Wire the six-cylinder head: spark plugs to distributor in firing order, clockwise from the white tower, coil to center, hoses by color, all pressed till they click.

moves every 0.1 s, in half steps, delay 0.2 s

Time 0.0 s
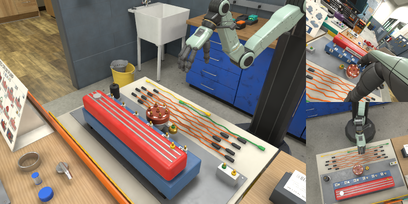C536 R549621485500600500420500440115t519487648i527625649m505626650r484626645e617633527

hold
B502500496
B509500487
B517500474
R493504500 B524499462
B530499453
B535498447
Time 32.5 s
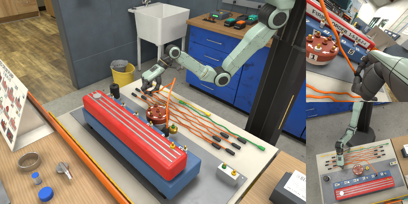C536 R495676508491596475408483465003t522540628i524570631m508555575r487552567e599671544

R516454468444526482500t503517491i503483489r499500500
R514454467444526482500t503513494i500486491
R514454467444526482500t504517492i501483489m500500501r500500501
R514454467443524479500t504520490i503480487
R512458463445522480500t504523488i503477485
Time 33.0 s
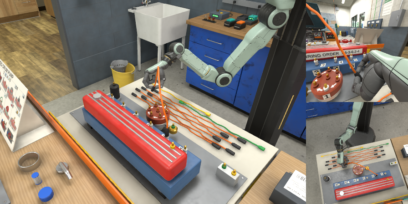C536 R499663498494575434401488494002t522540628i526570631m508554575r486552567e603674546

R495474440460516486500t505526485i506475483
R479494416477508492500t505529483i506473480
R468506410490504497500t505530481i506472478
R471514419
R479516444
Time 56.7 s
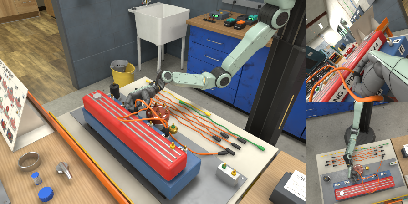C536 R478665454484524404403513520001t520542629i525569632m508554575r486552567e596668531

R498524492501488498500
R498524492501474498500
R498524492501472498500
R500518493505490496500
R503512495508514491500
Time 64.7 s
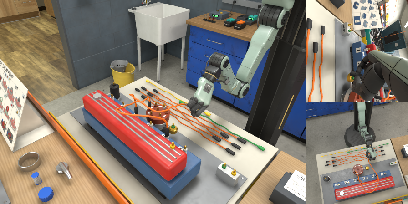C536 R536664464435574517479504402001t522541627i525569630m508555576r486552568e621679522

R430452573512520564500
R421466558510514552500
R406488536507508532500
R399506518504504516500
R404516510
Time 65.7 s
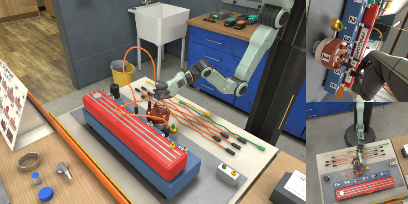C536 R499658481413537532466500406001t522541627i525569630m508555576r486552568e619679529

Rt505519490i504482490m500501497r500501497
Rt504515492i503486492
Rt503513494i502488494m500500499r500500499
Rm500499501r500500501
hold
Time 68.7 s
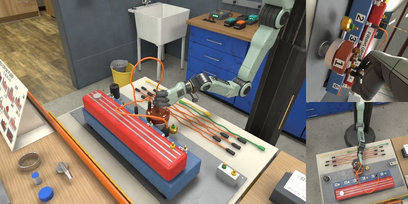C536 R499667481410529534463492408001t522542627i524569630m508554576r486552567e627683533

hold
hold
R497516501499492497500
R495522501497488498500
R494526503498502499500
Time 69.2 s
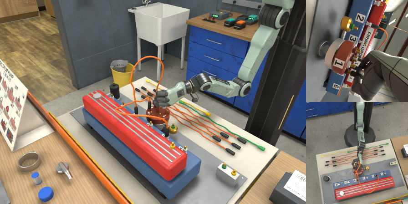C536 R499668481410529531465492407001t521542627i524569630m508554576r486552567e627683533

R495524501499520502500
R496526500501522503500
R496526500502504501500t506527483i506473481
R496526502501484498500
R495526504501476498500
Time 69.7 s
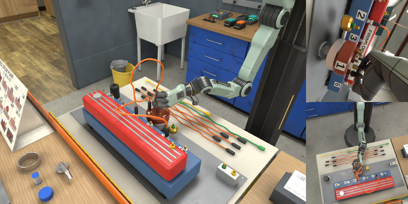C536 R499669481411528535461489409001t520542627i524570630m508554576r486552567e628683532

R495526504501474498500
R494526503501476498500
R494526503503494499500
R495526501503514499500
R496526500502524497500
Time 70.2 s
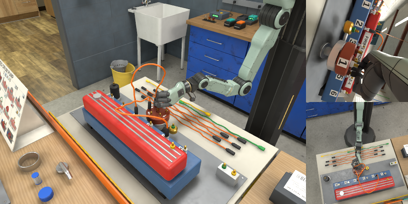C536 R499669480406527521475488404001t520542627i525570630m508554576r486552567e629684536

R495526501502526497500
R495522501503526499500
R495520501503518499500
R496520502503500499500
R495520504503484499500
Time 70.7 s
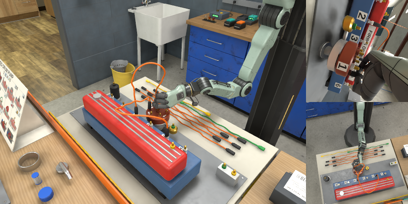C536 R499670481412528539457489410001t520542627i525569630m508554576r486552567e628683532

R495520504501476498500
R495520504501474498500
R495520501504478498500
R496516500506498494500
R497512498506518490500
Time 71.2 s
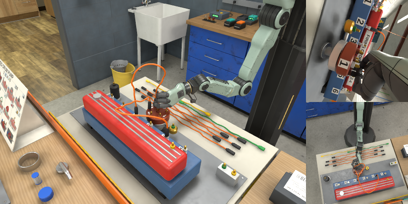C536 R499670481407528522474489404001t520542627i525570630m508554576r486552567e629684536

R498506499505520491500
R500498500504510493500
R500496500
hold
Rt504525485i505476484m500500499r500501499
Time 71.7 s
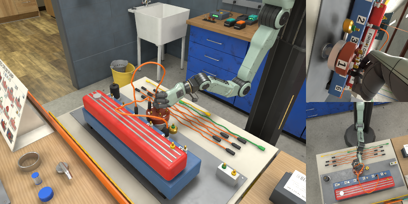C536 R499670481411533532464494407001t521542628i525569630m508554576r486552567e626683533

Rt504522487i505478486
Rt504525484i505475483
Rt502514493i503486493r500500501
Rt500501500i500499500m500500501r500499501
Rt500499500i499500500
Ri499500500
Rt500500499i500500499
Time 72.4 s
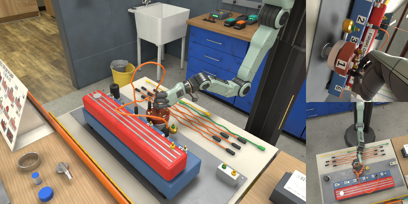C536 R499670481411533532464494407004t522540629i525571631m508554576r486552567e627683533

Rt500500499i500501499
Rt500496499i499505499
Rt500495500i499506500m500499506r500498505
Ri499506501m500499507r500499506
Rt500499501i499502501m500500507r500500508
R505494499m500500507r500499507
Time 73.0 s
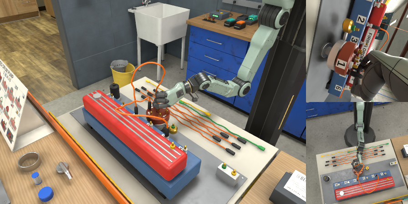C536 R499669481411533532464494407011t522535628i524577630m508553581r486550571e626683533

R515486495i500499500m500499506
R541472493m500499505r500498504
R579454495
R585456512497504494500
R560476544492512486500
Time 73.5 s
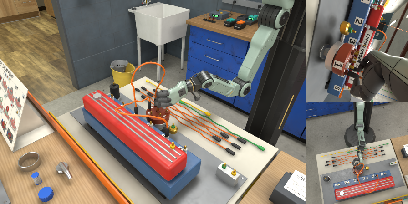C536 R505665480411533532464494407011t522535628i523577631m508552589r486549579e630684533

R513506574489522480500
R466534596485528473500
R438548605482530471500
R429554604480532470500
R425556602482534471500
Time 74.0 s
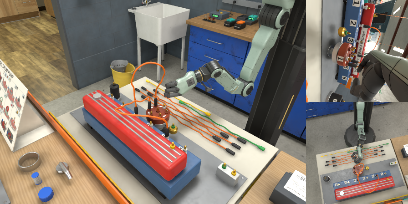C536 R511666497424551541448492415011t522535628i523577631m508553589r486548580e629684536

R424556600483534474500
R423558599483532474500
R423558599481532473500
R433550588483530477500
R451538566488522484500
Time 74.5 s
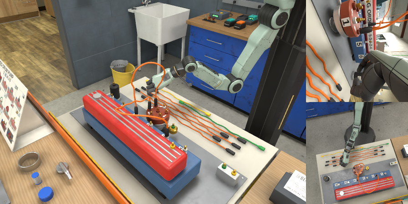C536 R492683526455575549423496436011t522535628i523577631m508553589r486548580e610677539

R471522539493514492500
R489508515
hold
hold
hold
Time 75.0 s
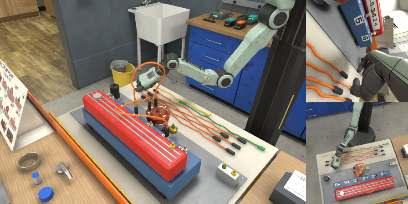C536 R484690538472583548414500448011t522535628i523577631m508553589r486548580e602673542

R498520499
R497538498
R498552499498500499500
R498554499
R498542499
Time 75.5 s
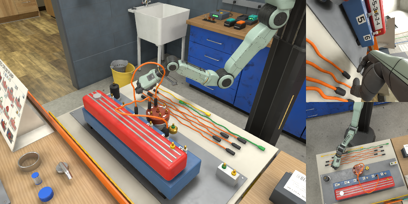C536 R483696538471583548414500448011t522535628i523577631m508553589r486548580e604674542

R498526499499498502500
R496512495500494500500
R492504491500490500500
R486500485500486500500
R482502483500484500500
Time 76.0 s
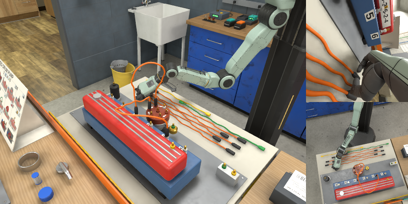C536 R482704537470583546416500446011t522535628i523577631m508553589r486548580e605675542

R491506492499492502500
R502512504500502500500t500501500i500498500
R506510506500504500500t501502500i501495500
R502504501t501500500
R500506500i500495500
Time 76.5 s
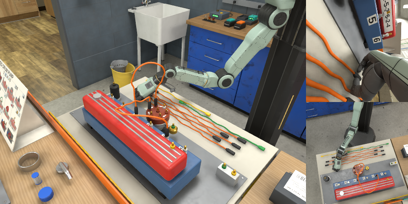C536 R480706535467583544420500441010t522535628i523576630m508553589r486548580e604674543

Rt500499500i500495500
hold
R502506501i501496500
Ri500500501
Rt501512496i502490495m500500499r500500498
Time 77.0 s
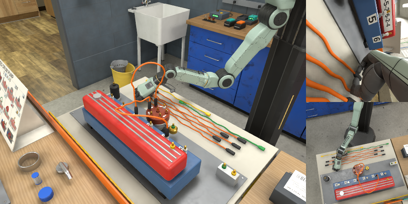C536 R480706535467583544419499441007t522535628i524570630m508553589r486548580e604674543

R502504501t502524488i504480487m500500496r500500496
R502488501t504531482i506473480
R502466501t503528484m500500496r500500496
R498436499497502501500t503527485i506471479m500500496r500500497
R496416495490506501500t503523488i505474482m500500496r500500497
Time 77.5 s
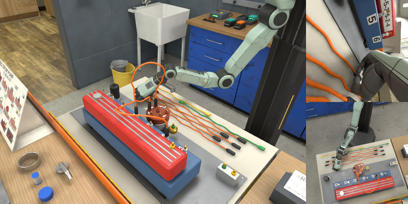C536 R480703535467583544419500441002t523540627i525570631m508553585r486548575e603674543

R489422487474516501500t503519490i505477484m500500496r500501497
R484440479456526500500t502516492i504479486m500500496r500501497
R482452476449532501500r500501497
R481454473448532502500t502514494i504482488m500500497r500501497
R481456473446530501500m500500497r500501497
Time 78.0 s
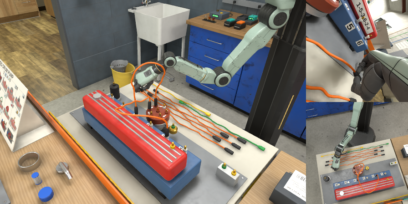C536 R477684530472593524410484459002t522540628i524570632m508553579r486549571e596670543

R481454473446530501500t502517492i504480486m500501497r500501498
R481456473449530501500t502520489i505477483r500502498
R481458473447530500500t502517492i504480486m500501499
R478456474446530501500
R479456472446530501500t502513494i503482488
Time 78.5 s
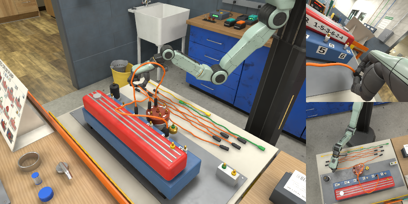C536 R472672521473595483404472498003t522540628i525569632m508554575r486552567e592667543

R481458473447528500500t502512495i503484489
R479456472445528499500t502513494i503482487
R479456472444528500500t502512495i504484489
R479458472446528501500t502514494i504483488
R477458471444526500500t503517492i505480485
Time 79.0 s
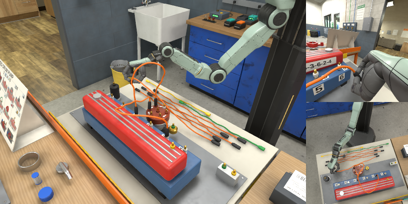C536 R466659512463576447409481537003t522539628i524569632m508554575r486552567e591666543

R471460467447524500500t502513494i504483488
R452480454465516501500t502512495i504484489
R434500442482508499500
R430510441494504499500t502514495i504483488
R438514448t503517493i505480486
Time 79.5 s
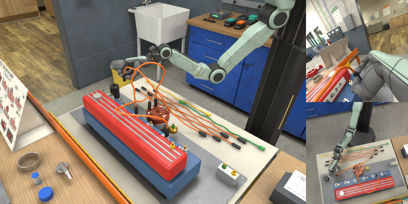C536 R454651500452552429417500556003t522539628i524569632m508554575r486552567e585660538

R457516466t503520491i506477483
R479514481t503523488i506475480
R492508493t504526486i507473478
Rt504529484i507471475
hold
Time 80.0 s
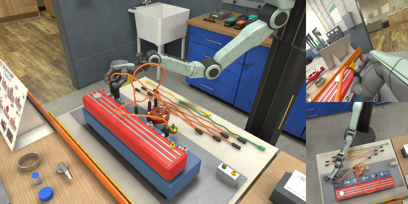C536 R443655491451552430418500557003t522539628i524569632m508554575r486552567e578653533

R500500500t504525487i507473478
R500502500t503521490i505475481m500501498r500501498
R499510502497500494500t502517492i504479484m500501497
R498520503494500490500t502513495i504482487m500501498
R498530503494500490500t502511496i503483488m500500501r500500501
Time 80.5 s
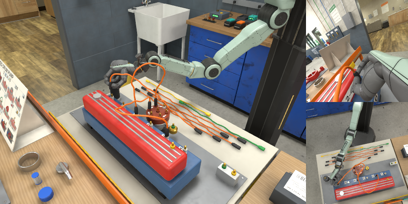C536 R443656491452552429418502557003t522539628i525569632m508555574r486553566e578652533

R499534502496502491500
R499526502499506495500
R500518500501508498500t501514495i503482487m500499501
R501514498500496500500t502517493i504480485r500499501
R498512499499486502500t501513495i503483487
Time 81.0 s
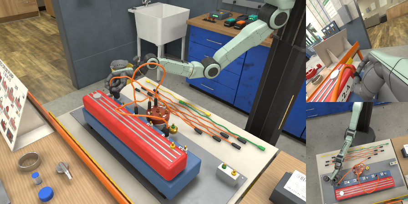C536 R443663492453553429420509560003t523539628i525569632m508555575r486553566e578652533

R499512502500496504500i503482487
R500516500500510504500t501517493i504480485
R500512496499512502500t501521491i505477483
Rt502524488i506475480
Rt502526486i506473478
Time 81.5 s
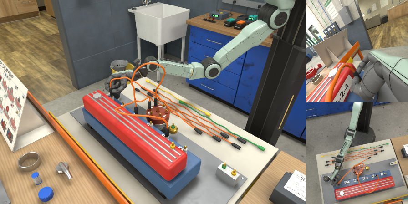C536 R443665491451551429420507560003t524539628i525569631m508554575r486552567e579653533

Rt503529484i507471475
hold
R499510497500498500500
R498518496498492508500
R498526496496490516500
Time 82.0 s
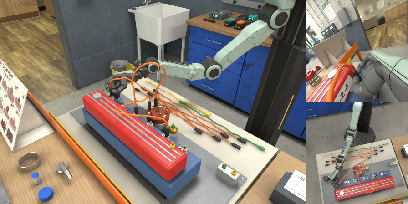C536 R443665491451550429420507560003t524539628i524569631m508554575r486552567e579653533

R498530496497504512500
R498528496499520506500
R500528493500520504500
R498528492500502500500
R497528494499484497500
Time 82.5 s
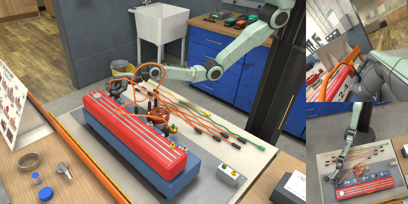C536 R442666492441543431424499565003t526539628i525568630m508554575r486552567e583657532

R496528495499474497500t500530481i506472480
R496528495501472498500
R497528494501476498500
R497528494499496497500
R500528493500516496500
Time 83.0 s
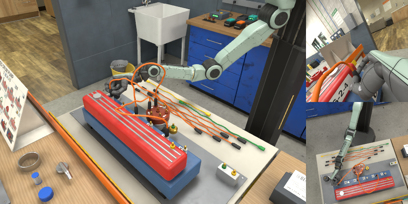C536 R442666491455542421413498549002t527539628i525568630m508554575r486552567e579654537

R501528491502526497500
R499528490500528496500
R497526494499526497500
R496522495501510498500
R494522494501488498500
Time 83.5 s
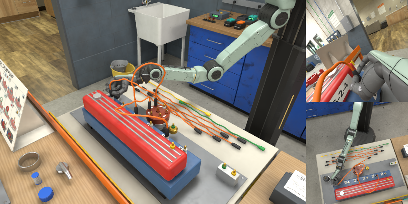C536 R443667491441543432424499565002t527540628i525569630m508554575r486552567e583657532

R493522496499476497500
R493522496499472497500
R493522496501472498500
R496518495501488494500
R498514496502510489500
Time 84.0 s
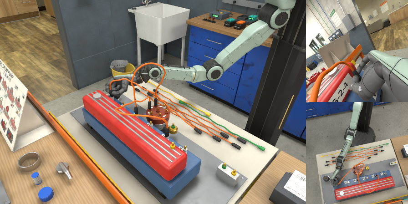C536 R443667491454542422414498550002t527540628i525569630m508554575r486552567e580655537

R499510497504520489500
R501502498503516490500
R502496501501506494500
R501496503
R501496503501500498500t502526484i506474480r500500499
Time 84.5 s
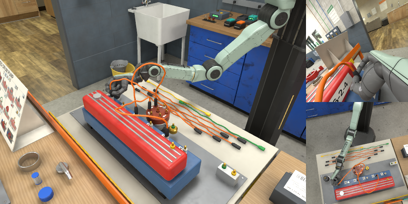C536 R443667491449547428419503559002t525541628i525569631m508554575r486552567e581656534

Rt501523486i505476482
Rt502526484i506473480
R501496503500500500500t501523487i505477484
Rt501509496i502490495
Rt500499500i500499500
Ri500501500
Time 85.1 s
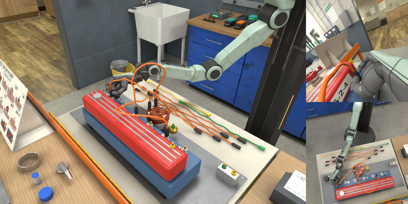C536 R443667491450548428419504559002t525540628i524569631m508554575r486552566e581655534

hold
Rt501500499i500501499
Rt501498499i500502499
Rt500494500i499508499m500499504r500499503
Rt499494500m500499507r500498506
R500502500t498497501i499505500m500501508r500500508
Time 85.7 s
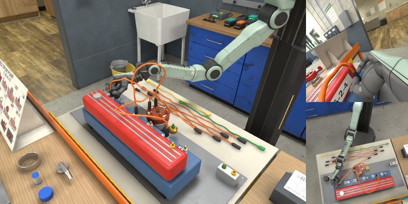C536 R443666492450548428419504559007t525537628i524572631m508554575r486552566e581655534

Rt498502500i500501500m500500507r500499507
R505492507i500499500m500500507r500499506
R513482517t499503500r500498505
R532470532m500499504
R551462543
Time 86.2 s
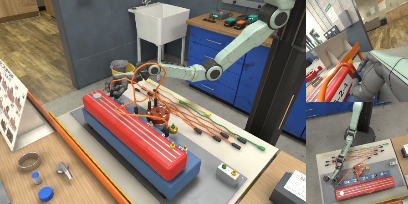C536 R444665493450548428419504559012t522534628i523578631m508553587r486549577e582657535

R567460543502496501500
R583468536509490501500r500500501
R595478523516482500500
R607496494529468503500
R614514471539456504500
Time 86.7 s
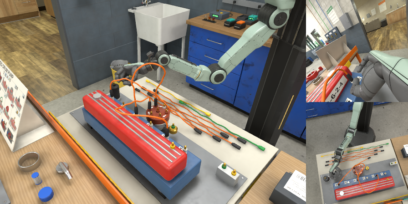C536 R461656503452551429417501556010t522536629i523577631m508552589r486548580e594668541

R618522459544450507500
R619524458544450507500
R618524455543448506500
R615526453542446508500
R611530451542446508500
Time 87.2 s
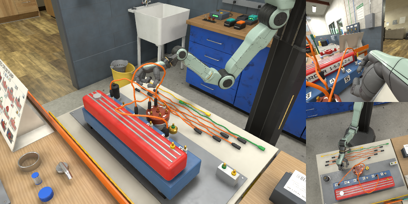C536 R494661495476575439403481516010t522536629i523577631m508552589r486548580e608677541

R607534446542446508500
R600538442540446507500
R592544440540444507500
R585548436540444507500
R579550435537444508500
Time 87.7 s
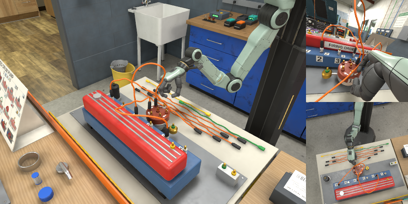C536 R526673481494595468413479454010t522536629i523577631m508552589r486548580e617680537

R577554434537444508500
R573554438535448507500
R557542450528458504500
R538528466520470502500
R518514485509484501500
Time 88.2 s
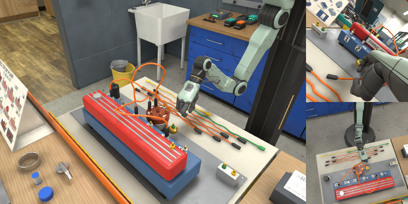C536 R546687465495600499446496416010t522536629i523577631m508552589r486548580e621680530

R505504496
hold
hold
R506512497
R513528494500502500500
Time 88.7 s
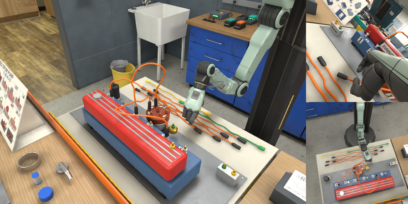C536 R548688463494600503453500412010t522536629i523577631m508552589r486548580e621680529

R519542490
R523550488
R517550491
R510544494
R504530498498500499500
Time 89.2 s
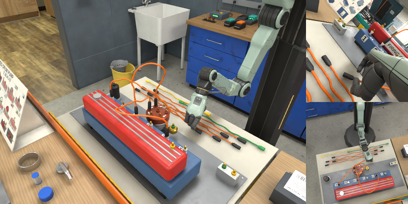C536 R552698461494600503452500412010t522536629i523577631m508552589r486548580e628683531

R500518500t500501500i500498500
R499510502t500504500i500495500
Ri501495500
R500502500i501495500
Rt500502500i501495500
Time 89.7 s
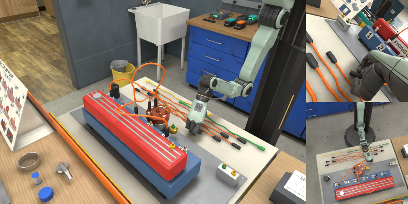C536 R553705461495600502452500412006t522538629i524574631m508552589r486548580e630684533

Rt501503498i501494497r500500499
Rt502515491i503484490m500500497r500500497
Rt504526483i505476482m500499496r500500496
Rt504528482i506474481
R500500500t504529483i506473482m500500496r500500497
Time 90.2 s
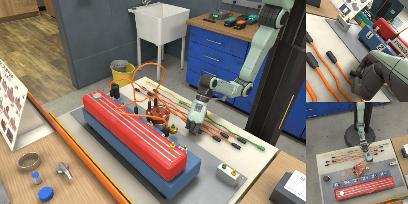C536 R553705461495600502452500412001t522540627i524570629m508552588r486549578e630684533

Rt504528484m500500496r500500497
R500490500m500500496r500500497
R500474500i506472481m500500496r500501497
R500450500m500500496r500501497
R497426501501500503500
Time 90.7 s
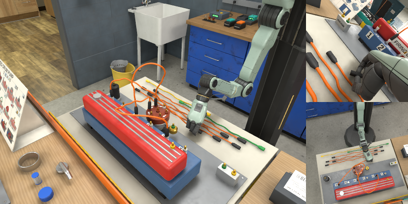C536 R553703461495600502452500412000t521542627i524570630m508551582r486549573e629683532

R483416502505496515500t506527483m500501497r500501497
R461422503512490535500
R446430506516486548500
R441434506518484554500m500502499r500501498
R441438506519484555500
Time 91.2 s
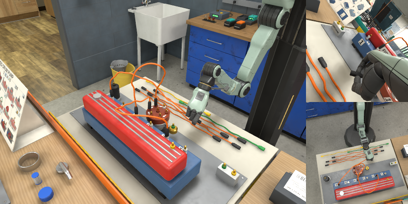C536 R545682462471595508458495409000t521542627i525570630m508553577r486550569e623680527

R440438505518484557500
R440440505518486557500
R442440504519488555500
R442442504521488556500
R438444504521490556500
